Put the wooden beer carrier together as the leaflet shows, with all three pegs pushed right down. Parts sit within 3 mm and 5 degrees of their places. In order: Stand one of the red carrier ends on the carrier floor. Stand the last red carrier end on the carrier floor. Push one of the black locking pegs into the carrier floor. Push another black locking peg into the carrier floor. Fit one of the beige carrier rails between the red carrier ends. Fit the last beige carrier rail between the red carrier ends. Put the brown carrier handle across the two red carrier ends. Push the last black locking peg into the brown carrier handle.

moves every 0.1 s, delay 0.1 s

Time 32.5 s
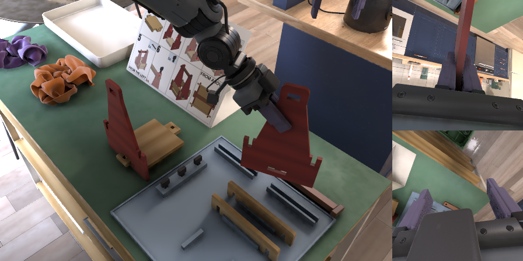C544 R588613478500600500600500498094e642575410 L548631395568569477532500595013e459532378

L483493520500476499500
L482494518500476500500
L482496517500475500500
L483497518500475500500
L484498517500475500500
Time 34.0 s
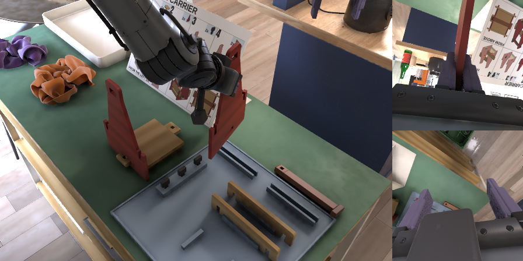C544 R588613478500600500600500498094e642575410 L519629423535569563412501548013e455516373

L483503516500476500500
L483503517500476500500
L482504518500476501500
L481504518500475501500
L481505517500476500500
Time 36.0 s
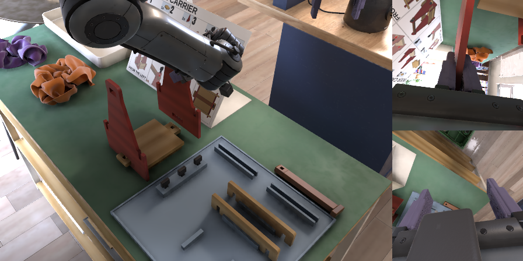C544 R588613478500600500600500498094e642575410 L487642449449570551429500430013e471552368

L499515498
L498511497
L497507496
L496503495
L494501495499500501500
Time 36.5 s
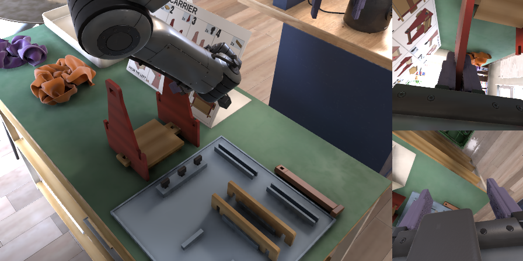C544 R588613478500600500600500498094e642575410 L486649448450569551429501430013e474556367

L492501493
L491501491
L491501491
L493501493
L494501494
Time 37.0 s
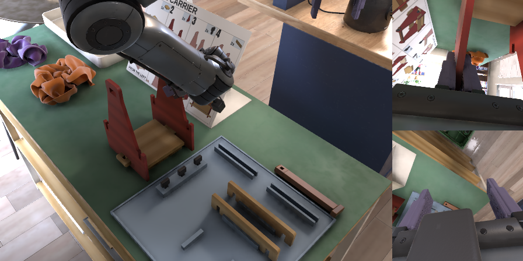C544 R588613478500600500600500498094e642575410 L482649444449569551429500430013e472553365

L495501495
hold
L499501498
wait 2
L501500499500500500500
L502500500500500500521
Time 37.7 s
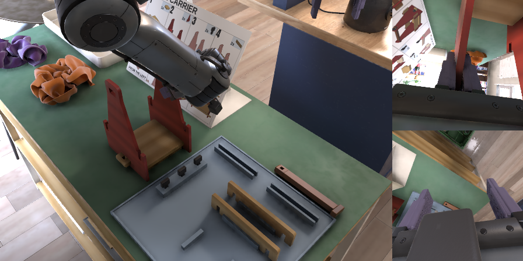C544 R588613478500600500600500498094e642575410 L480649443449569551429500430013e470552364

hold
hold
hold
hold
hold
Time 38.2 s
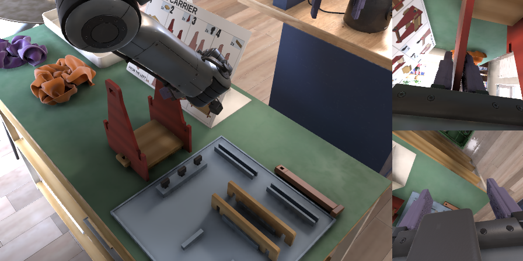C544 R588613478500600500600500498094e642575410 L481649442449569551429500430027e471552364

hold
hold
L509495490
L519489480e500500498
L523487474
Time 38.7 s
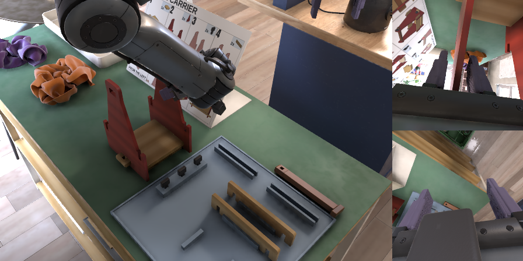C544 R588613478500600500600500498094e642575410 L484647440450570551429500430034e471552364

L522488474500500500506
L521495466498501498500
L517503459496501497500
L504515456494501496500
L494526457494500495500
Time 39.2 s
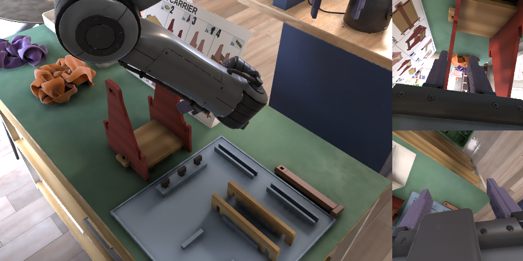C544 R588613478500600500600500498094e642575410 L495645421453574549428500431039e472552359

L486531458494500495500e490484496
L486533458493500494500
L485533459493500494500
L487533459493500494500
L489529464494500494500
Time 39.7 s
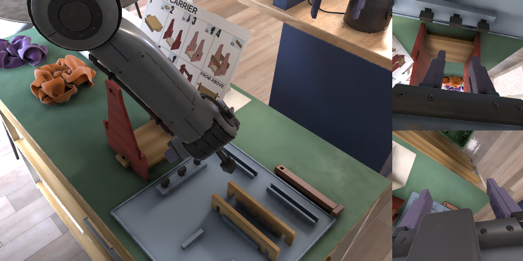C544 R588613478500600500600500498094e642575410 L489663398462583540428500431040e468546355

L492523472496499495500
L496513484
L499504495499500499500
hold
hold
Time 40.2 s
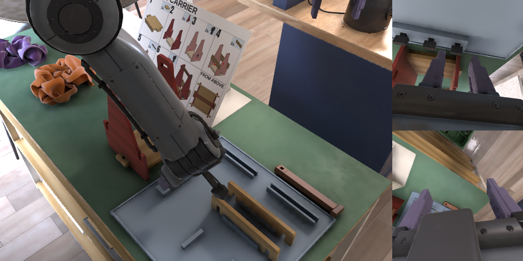C544 R588613478500600500600500498094e642575410 L486671388466587535428501430040e469545353

L499507503
L497515505
L497517506
L496515505
L496514504
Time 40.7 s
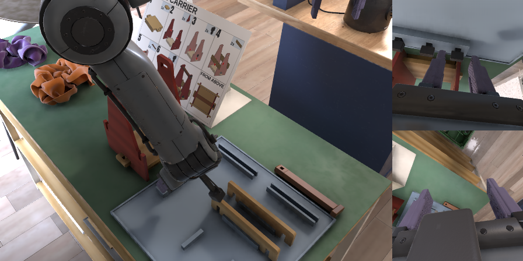C544 R588613478500600500600500498094e642575410 L485677390466587535428500430040e471549353

L497513504
L498508502
L499503501
hold
L501500500499500500460
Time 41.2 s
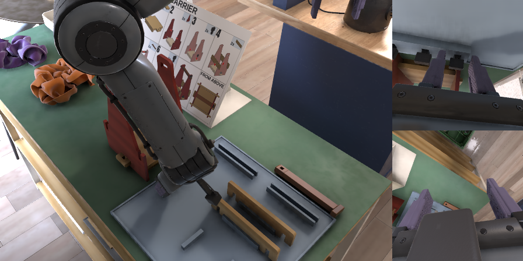C544 R588613478500600500600500498094e642575410 L483682391466587535428500430040e473552353

hold
hold
hold
hold
hold
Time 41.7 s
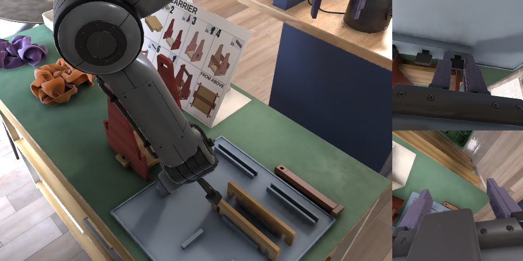C544 R588613478500600500600500498094e642575410 L483682391466588534428500430023e473552353

hold
hold
L499494500
L499487500e492490504
L499485500e491488505
L501487500e492490503
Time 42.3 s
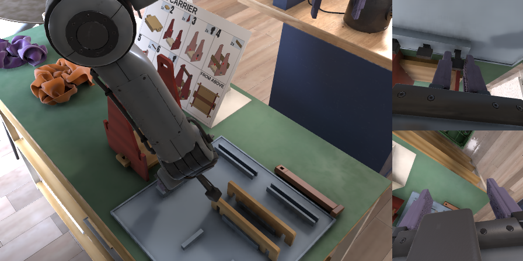C544 R588613478500600500600500498094e642575410 L483678391466588534428500430022e472550354

L501492499
hold
hold
hold
L487496498500509500500
L473492496500518500500
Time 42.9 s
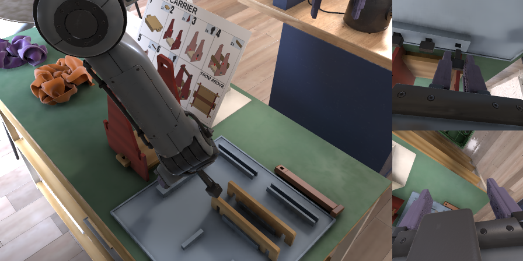C544 R588613478500600500600500498094e642575410 L483675391466588534428500430022e469547354

L464492497500522499500
L465494500499523499500
L467496503499523499500
L469497506500523500500
L473499509500523500500
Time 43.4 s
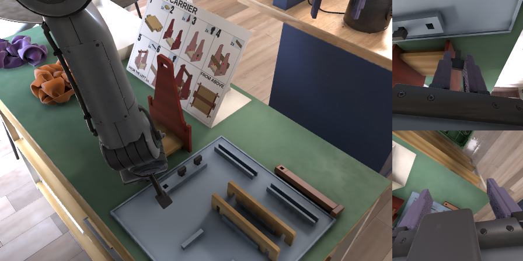C544 R588613478500600500600500498094e642575410 L466672390483588544407500464022e462536359

L476500510500523499500
L479501512500523499500
L482501513500523500500
L487502514500523500500
L490502514500523500500
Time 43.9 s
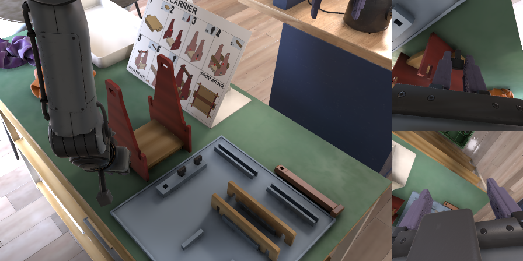C544 R588613478500600500600500498094e642575410 L453672396505588547400501508022e461535363

L494502515500523500500
L496502516500523500500
L498502516500523500500
L499502517501523500500
L500503519501521500500
